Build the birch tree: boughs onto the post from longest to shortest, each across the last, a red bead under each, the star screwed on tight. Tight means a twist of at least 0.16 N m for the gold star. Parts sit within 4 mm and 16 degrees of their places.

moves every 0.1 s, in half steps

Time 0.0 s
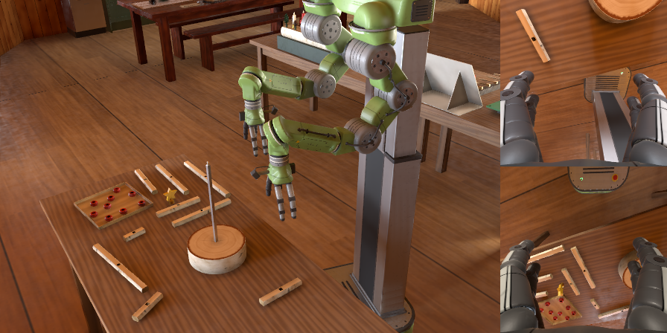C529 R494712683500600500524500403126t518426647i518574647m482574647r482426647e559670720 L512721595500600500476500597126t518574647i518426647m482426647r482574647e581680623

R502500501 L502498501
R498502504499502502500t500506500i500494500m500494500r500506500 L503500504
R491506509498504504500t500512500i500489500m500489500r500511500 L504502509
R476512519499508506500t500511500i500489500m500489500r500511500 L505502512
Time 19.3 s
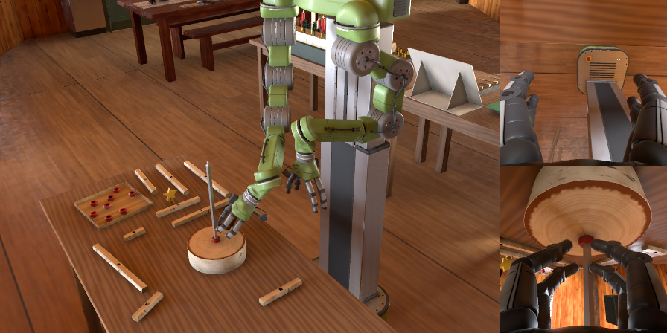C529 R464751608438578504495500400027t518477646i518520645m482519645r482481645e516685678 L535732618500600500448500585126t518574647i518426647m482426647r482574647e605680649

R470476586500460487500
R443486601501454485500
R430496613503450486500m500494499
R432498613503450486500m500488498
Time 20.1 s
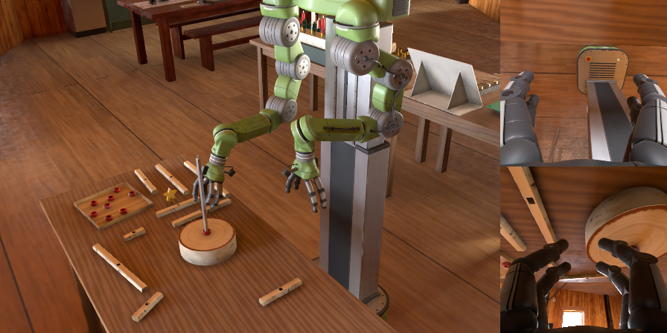C529 R444750650465590473561499421039t518473647i518527647m482525646r482473647e522693719 L534732619500600500448500585126t518574647i518426647m482426647r482574647e605680649

R468510614510450490500m500503501
R470512615512450491500
R475514614514450491500m500501500
R479516616515450492500
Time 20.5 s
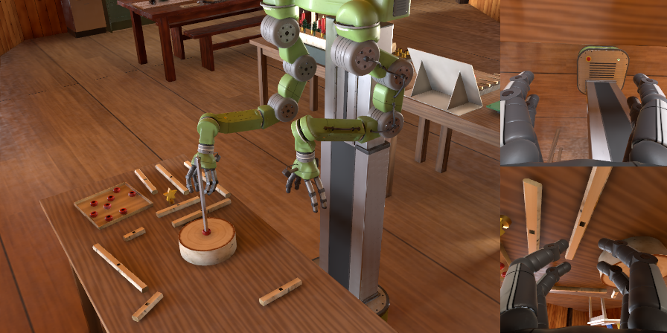C529 R439752674482594470585499447039t518473647i518527647m482527647r482473647e523691720 L535732618500600500448500585126t518574647i518426647m482426647r482574647e605680649

R481516615517450493500
R480518617516450495500
R481516615516450495500
R483518616518450496500
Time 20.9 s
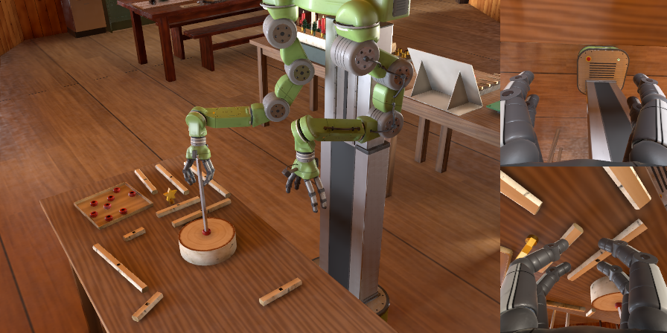C529 R436756698495597475598500480039t518473647i518527647m482527647r482473647e517690719 L535732618500600500448500585126t518574647i518426647m482426647r482574647e605680649

R483516616519450499500
R481516615521450500500
R482516613520452501500
R484516614520450501500
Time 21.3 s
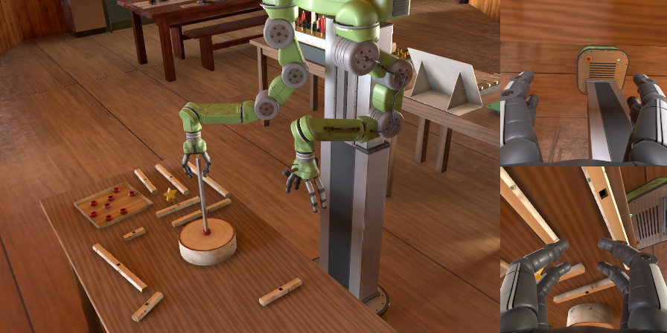C529 R432760721502599485599501514039t518473647i518527647m482527647r482473647e508688721 L534732618500600500448500585126t518574647i518426647m482426647r482574647e605680649

R483518616519450503500
R484516614518450505500
R485514603516456504500
R488512589515462506500
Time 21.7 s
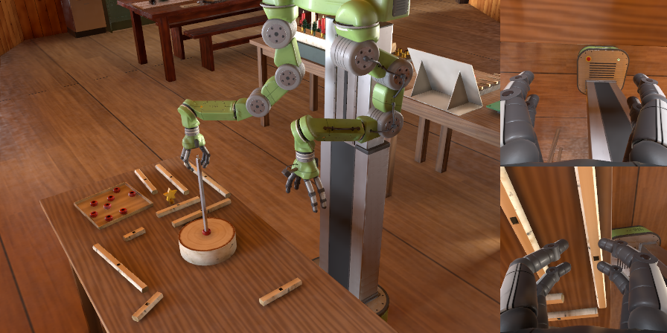C529 R429763744502600495589500546039t518473647i518527647m482527647r482473647e502687725 L534732619500600500448500585126t518574647i518426647m482426647r482574647e605680649

R491508563512472504500
R495504538508482502500
R499500518505492503500
hold
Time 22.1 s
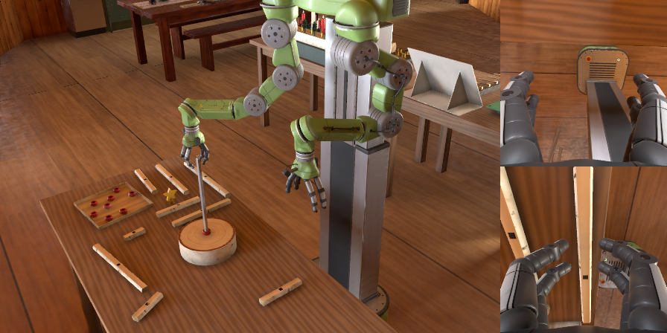C529 R428764751500600500583500555039t518473647i518527647m482527647r482473647e500687727 L534732619500600500448500585126t518574647i518426647m482426647r482574647e605680649

hold
hold
R501500498
hold
R501500498
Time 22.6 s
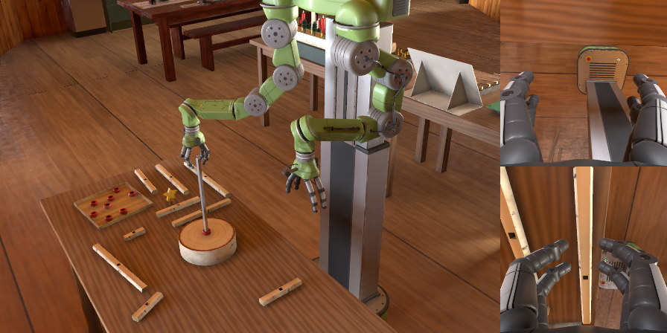C529 R428764751500600500583500555039t518473647i518527647m482527647r482473647e500687727 L534732619500600500448500585126t518574647i518426647m482426647r482574647e605680649

R500500496
hold
hold
hold
R504510500
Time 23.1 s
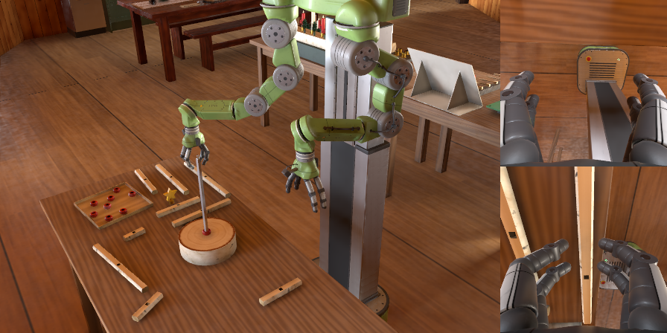C529 R428764751500600500583500555039t518473647i518527647m482527647r482473647e500687727 L534732619500600500448500585126t518574647i518426647m482426647r482574647e605680649

R506522501
R505538503
R504546502500500500500
R504540500
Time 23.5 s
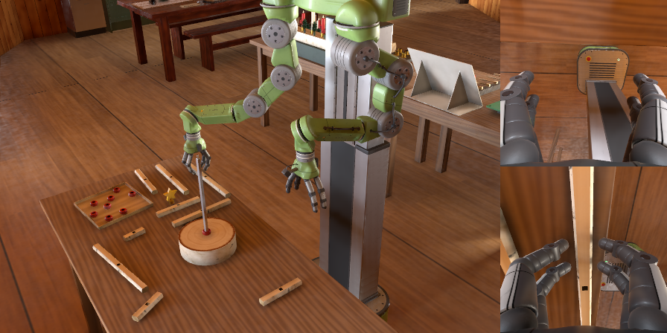C529 R429773751500600500583500555039t518473647i518527647m482527647r482473647e499688727 L535732619500600500448500585126t518574647i518426647m482426647r482574647e605680649

R502526501
R500512500
hold
hold
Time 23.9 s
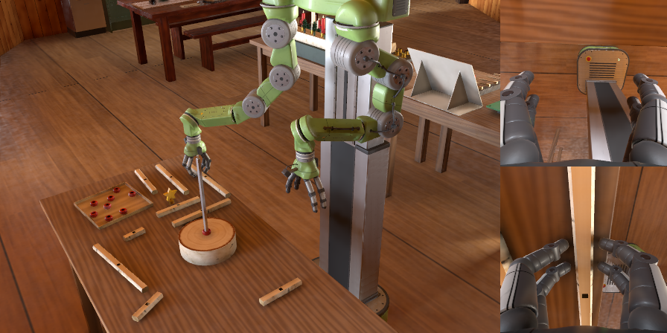C529 R429775751500600500583500555039t518473647i518528647m482527647r482473647e498689728 L534732619500600500448500585126t518574647i518426647m482426647r482574647e605680649

hold
Rt500504500i500497500m500497500r500503500
Rt500509500i500491500m500491500r500508500
Rt500503499i500496499m500496499r500503499
Rt500511496i500484495m500484495r500515495
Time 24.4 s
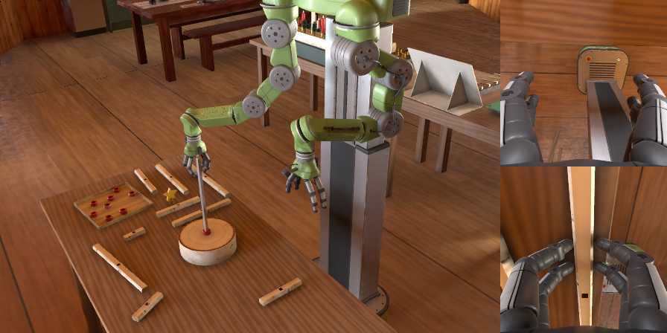C529 R429775751500600500583500555027t518479647i518522647m482522647r482478646e498689728 L534732619500600500448500585126t518574647i518426647m482426647r482574647e605680649

Rt500519492i500473489m500473489r500527489
Rt500525489i500466483m500466483r500534483
R502496501i500468485r500532485
R502486501m500468484
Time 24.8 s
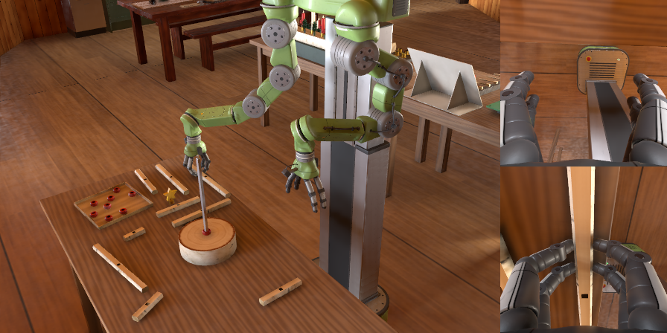C529 R429775751500600500583500555020t518482645i518518645m482518645r482482645e498689728 L534732619500600500448500585126t518574647i518426647m482426647r482574647e605680649

R499474497
R497454485i500469484
R492438468r500531484
R487430443
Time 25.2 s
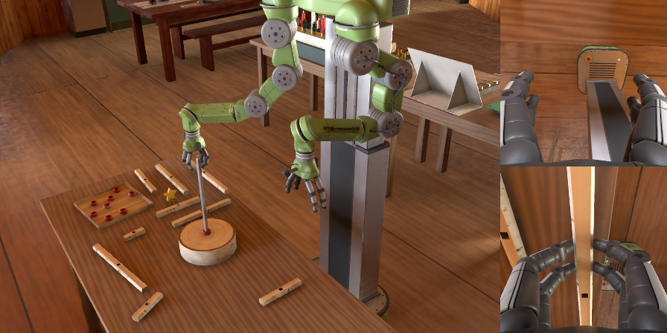C529 R428767748499600500583500555020t518482645i518518645m482518645r482482645e500688726 L534732619500600500448500585126t518574647i518426647m482426647r482574647e605680649

R481428422499498497500
R478428411
R478428411
R478430411
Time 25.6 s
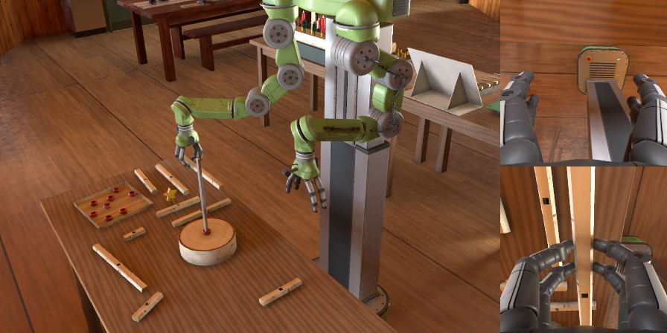C529 R424752731500600501583499556020t518482645i518518645m482518645r482482645e500685722 L534732618500600500448500585126t518574647i518426647m482426647r482574647e605680649

R476428410498498499500
R476428410
R478428411
R478428411
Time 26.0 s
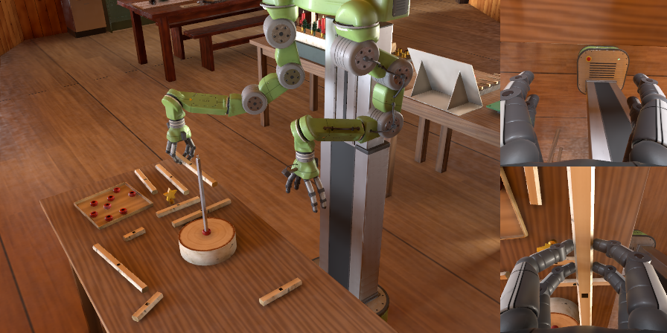C529 R419738713500600501582500557020t518482645i518518645m482518645r482482645e495680718 L534732618500600500448500585126t518574647i518426647m482426647r482574647e605680649

R477428413500498500500
R477428413
R479428412
R478428413
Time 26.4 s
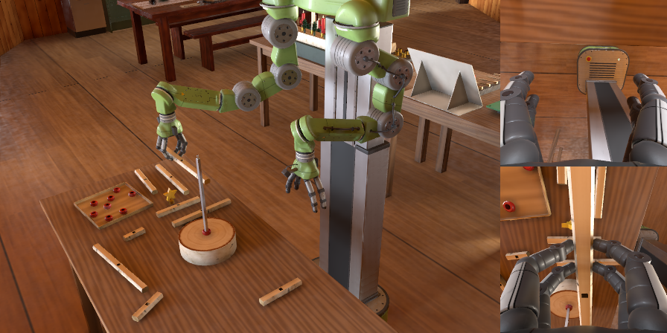C529 R414724695500600501582499557020t518482645i518518645m482518645r482482645e488674711 L534732618500600500448500585126t518574647i518426647m482426647r482574647e605680649

R478426413498498499500
R479426412
R485428410
R492430409497498501500
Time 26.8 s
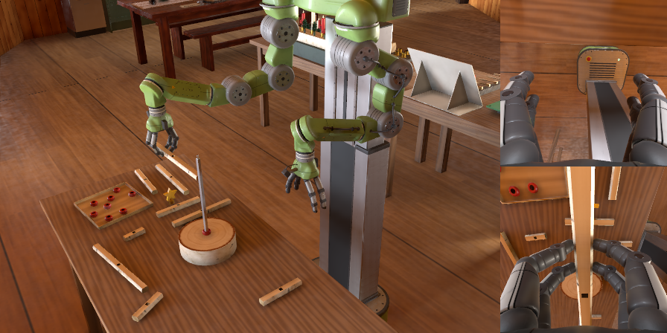C529 R409709676500600501581499558020t518482645i518518645m482518645r482482645e479664703 L534732618500600500448500585126t518574647i518426647m482426647r482574647e605680649

R498432406
R507436406
R518438403498498499500
R531442403498496499500
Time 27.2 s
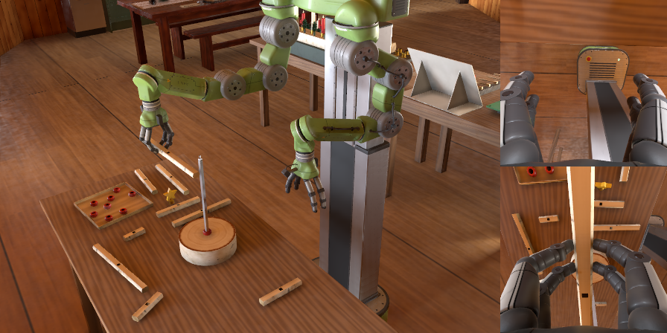C529 R410696657500600501581499559019t518482645i518518645m482518646r482483645e474655692 L534732619500600500448500585126t518574647i518426647m482426647r482574647e605680649

R540446404
R548452406497496501500
R555456409
R564464414498496499500
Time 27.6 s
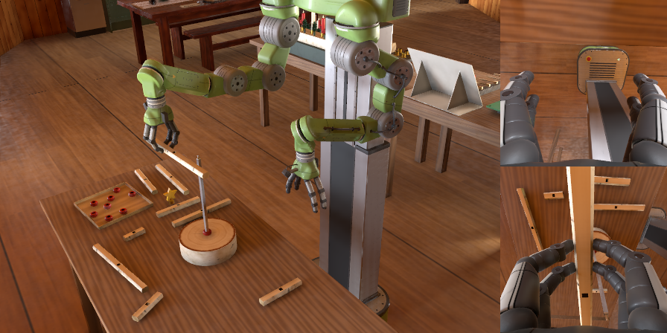C529 R419686637500600500579500561019t518482645i518518645m482518646r482483645e476648683 L535732618500600500448500585126t518574647i518426647m482426647r482574647e605680649

R570468420498496499500
R567476429498496499500
R561482442
R546488461498498499500
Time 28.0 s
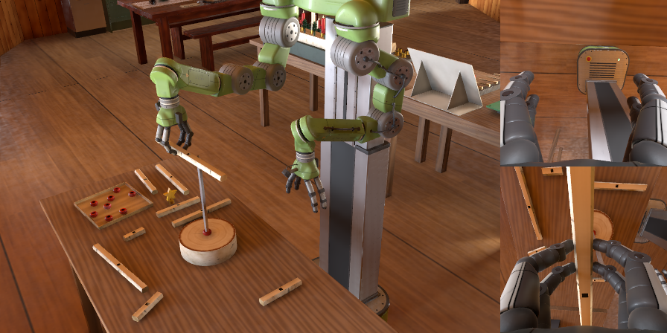C529 R432681621500600500578500563019t518482645i518518645m482518646r482483645e482644675 L535732618500600500448500585126t518574647i518426647m482426647r482574647e605680649

R528492477
R513496493
hold
R501498503
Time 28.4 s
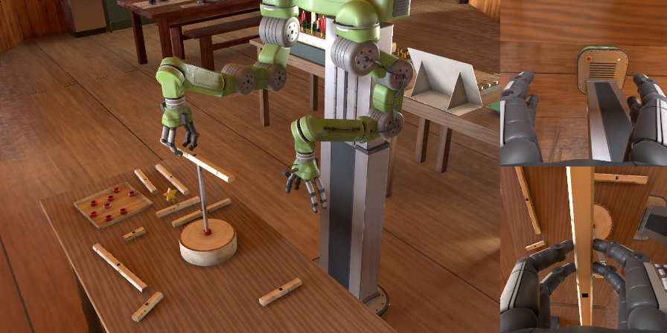C529 R436680618500600500577500564019t518482645i518518645m482518646r482483645e483644674 L535732618500600500448500585126t518574647i518426647m482426647r482574647e605680649

hold
R501498503
R498498508
R491498516501500498500
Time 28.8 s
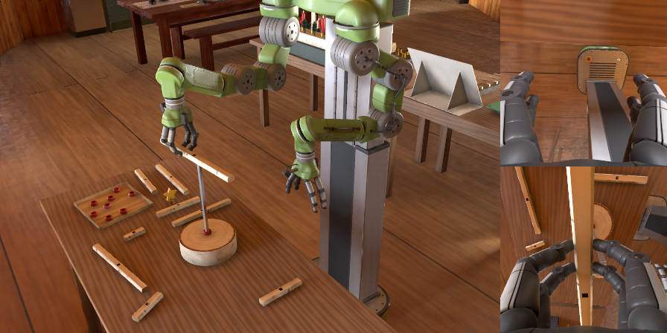C529 R436680618500600499577500564019t518482645i518518645m482518646r482483645e483644674 L535732618500600500448500585126t518574647i518426647m482426647r482574647e605680649

R480498528e493486512 Le498502499
R470498539500500500500e491484520
R466498546
R467498544
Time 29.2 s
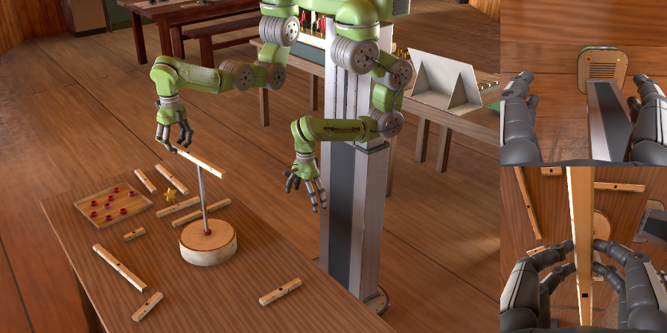C529 R430680625500600500577500564019t518482645i518518645m482518646r482483645e481642677 L534732618500600500448500585126t518574647i518426647m482426647r482574647e605679649

R476498532
R486496522
hold
R500498504
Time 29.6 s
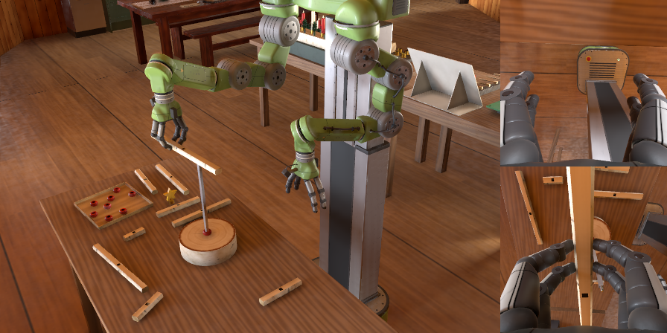C529 R426680630500600500577500564019t518482645i518518645m482518646r482483645e480641680 L534732618500600500448500585126t518574647i518426647m482426647r482574647e605679649

hold
hold
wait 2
R503498504
R503496506
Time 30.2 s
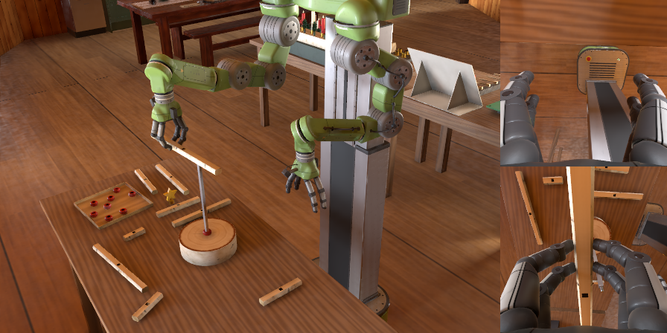C529 R426680630500600500577500564019t518482645i518518645m482518646r482483645e480641680 L534732618500600500448500585126t518574647i518426647m482426647r482574647e605679649

hold
hold
R502498501
hold
R506498501i500469485m500467483
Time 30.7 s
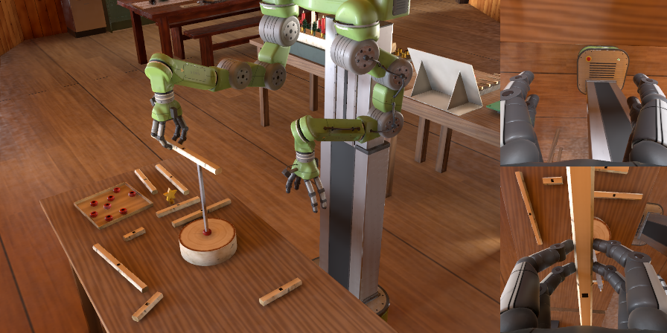C529 R426680630500600500577500564019t518482645i518518645m482518646r482483645e480641680 L535732618500600500448500585126t518574647i518426647m482426647r482574647e605679649

R514498503
R529498504
R545498506
R547502505
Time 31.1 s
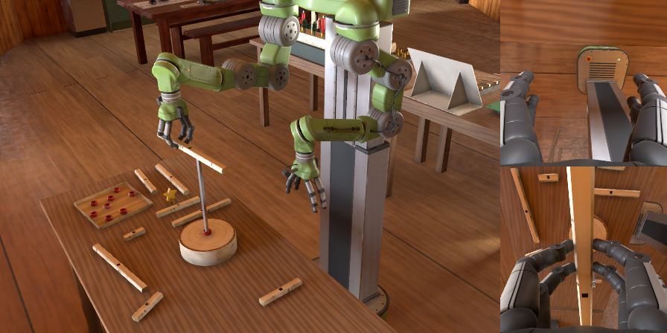C529 R433680631500600500577500564020t518482645i518518645m482518646r482483645e484642682 L534732618500600500448500585126t518574647i518426647m482426647r482574647e605679649

R539508503
R524514502
R511516501
R502514501
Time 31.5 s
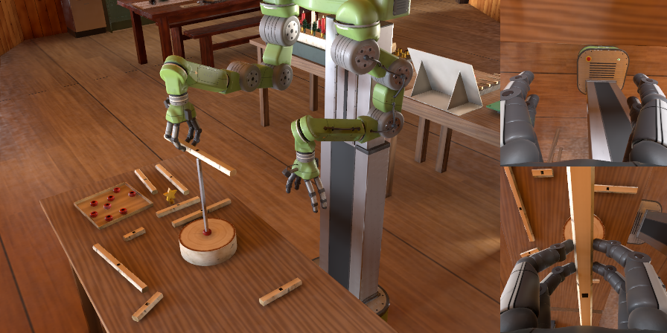C529 R437683631500600500577500564020t518482645i518518645m482518646r482483645e487645683 L535732618500600500448500585126t518574647i518426647m482426647r482574647e605679649

hold
hold
hold
hold
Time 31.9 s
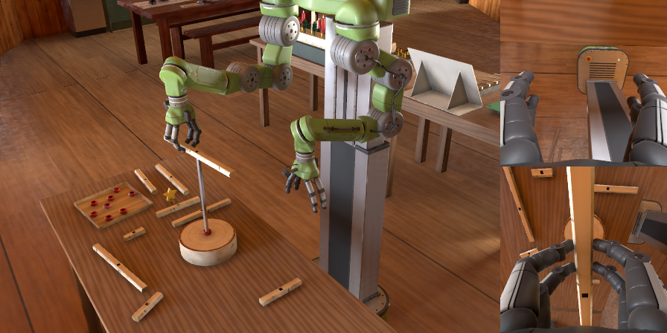C529 R437684631500600500577500564020t518482645i518518645m482518646r482483645e487646683 L534732618500600500448500585126t518574647i518426647m482426647r482574647e605679649

hold
R501504503
R501510503
R501516503
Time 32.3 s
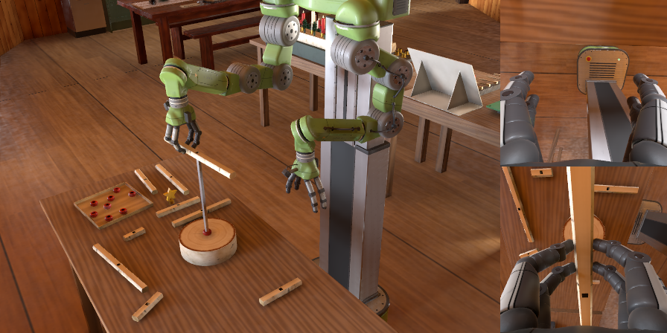C529 R437685631500600500577500564020t518482645i518518645m482518646r482483645e487647683 L535732618500600500448500585126t518574647i518426647m482426647r482574647e605679649

R502514501
hold
hold
R502504501
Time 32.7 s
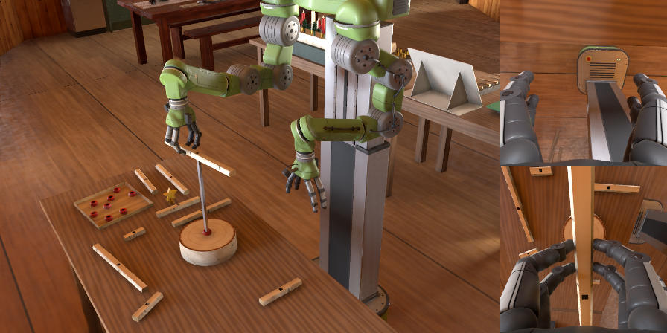C529 R437686631501600499577500564020t518483645i518518645m482518645r482483645e487648683 L535732618500600500448500585126t518574647i518426647m482426647r482574647e605679649

hold
R502502501
R501498503
R501494503501500503500
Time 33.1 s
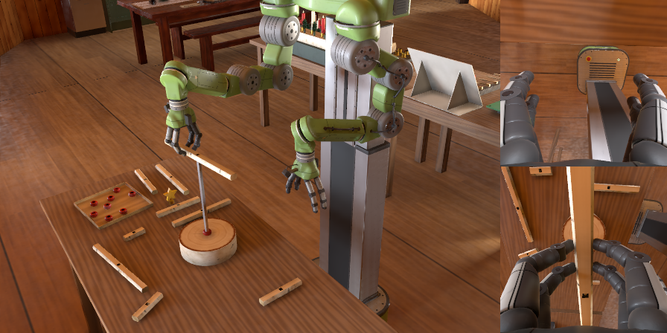C529 R437687630501600500577500564020t518483645i518518645m482518646r482483645e487648683 L535732618500600500448500585126t518574647i518426647m482426647r482574647e605679649

R498494499501496503500e499490497
R496496498500492500500e499486497 Le500498500
R500496500498496499500e500488500
R505498503498504499500e504494505 Le500502500
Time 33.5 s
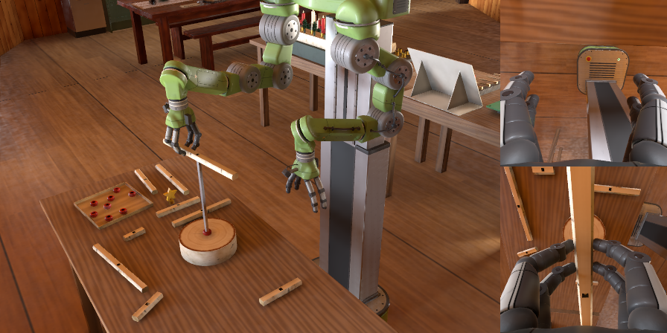C529 R437686630500600500575500566020t518483645i518518645m482518646r482483645e487646683 L535732618500600500448500585126t518574647i518426647m482426647r482574647e605679649

R508498506500510500500e508496506 Le500504500
R510498507500512500500e508498506 Le498506499
R505498507t501521490m500467482
R502498505500500500500
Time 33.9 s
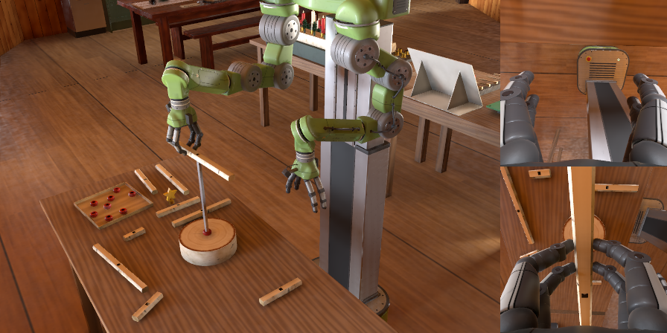C529 R438686631500600500579500561020t518483645i518518645m482518646r482483645e489646684 L535732618500600500448500585126t518574647i518426647m482426647r482574647e605680649

R496498503500492500500
R491498500500488500500
hold
R495498502
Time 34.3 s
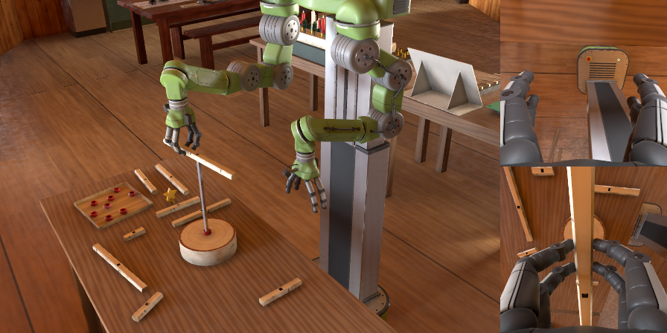C529 R437686630500600501575500566020t519482645i518518645m482518645r482483645e488645684 L535732618500600500448500585126t518574647i518426647m482426647r482574647e605680649

R500498504500506500500
R504498505500510500500
R504498505499510502500
R505498503
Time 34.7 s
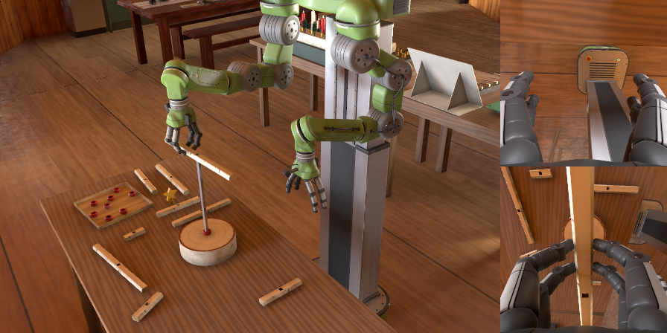C529 R437686631500600500578500562020t519482645i518518645m482518645r482483645e488645684 L535732618500600500448500585126t518574647i518426647m482426647r482574647e605680649

R501500503498500499500
R499502502498496499500
R499502502500496500500
hold
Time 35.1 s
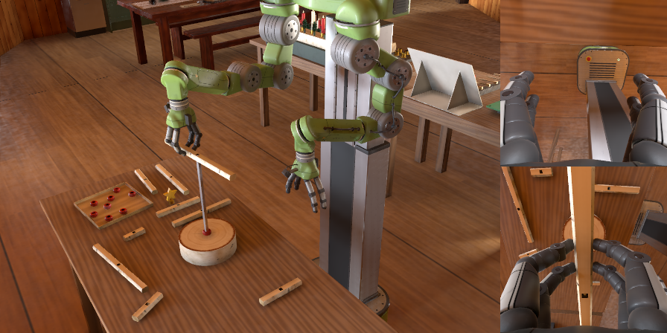C529 R437687631500600500577500564020t519482645i518518645m482518645r482483645e488646684 L534732618500600500448500585126t518574647i518426647m482426647r482574647e605680649

R501500503
hold
R501500503 Le498512499
R501510503
R501524503
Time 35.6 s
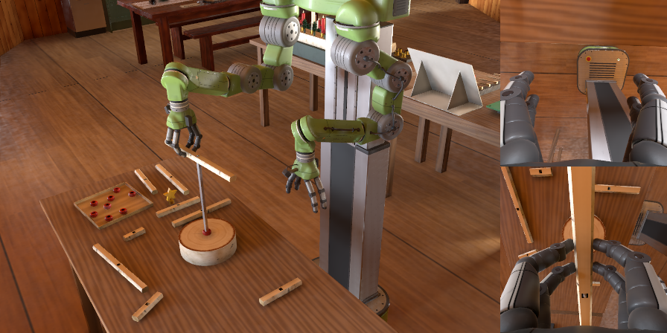C529 R437688631500600500577500564020t519482645i518518645m482518645r482483645e488647684 L535732618500600500448500585126t518574647i518426647m482426647r482574647e605681649

R501548503
R503572504
R501596503
R501608503
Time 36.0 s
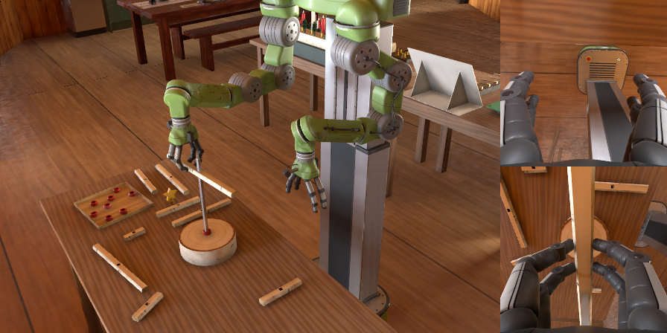C529 R437705631500600501577499564020t519482645i518518645m482518645r482483645e489656685 L535732618500600500448500585126t518574647i518426647m482426647r482574647e605681649

R501616503
R501616503
R501616503
R503618504
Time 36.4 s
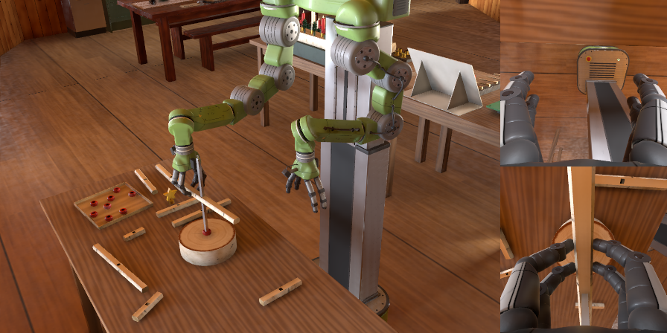C529 R437729631501600501577499564020t519483645i518518645m482518645r482483645e490669686 L535732618500600500448500585126t518574647i518426647m482426647r482574647e605681649

R501616503
R501610503
R501594503
R501576503
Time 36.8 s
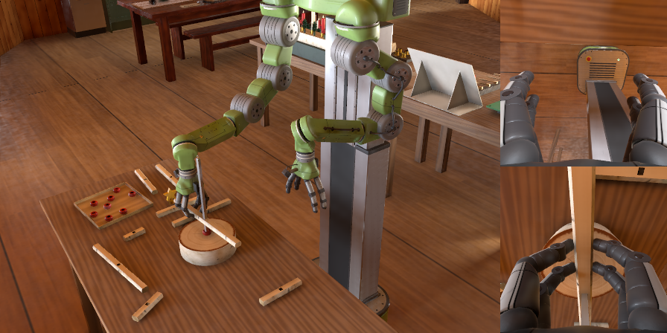C529 R437750631501600501577499564020t519483645i518518645m482518645r482483645e490676685 L535732618500600500448500585126t518574647i518426647m482426647r482574647e605681649

R502552501
R501530503
R501514503
hold
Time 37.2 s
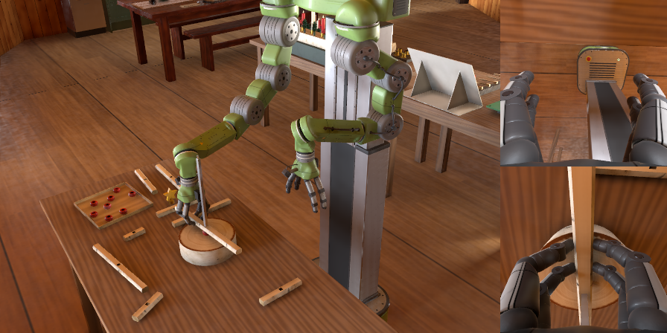C529 R437757631500600500577500564020t519483645i518518645m482518645r482483645e489678685 L535732618500600500448500585126t518574647i518426647m482426647r482574647e605681649

hold
hold
R506498497
R512498491
R518498483
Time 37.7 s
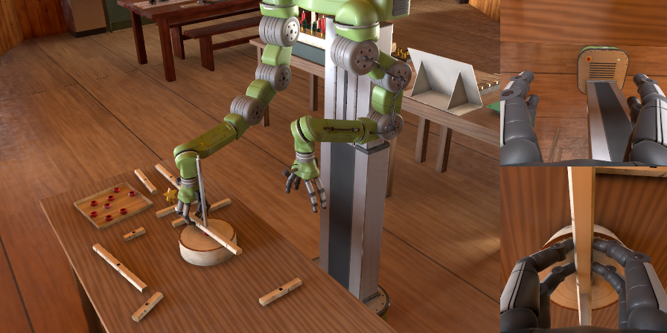C529 R437757630500600500577500564020t519482645i518518645m482518645r482483645e490678685 L534732618500600500448500585126t518574647i518426647m482426647r482574647e604681649

R524498477
R525498475
R525498475
R522498476t499521491i501468484m501467482r501531484
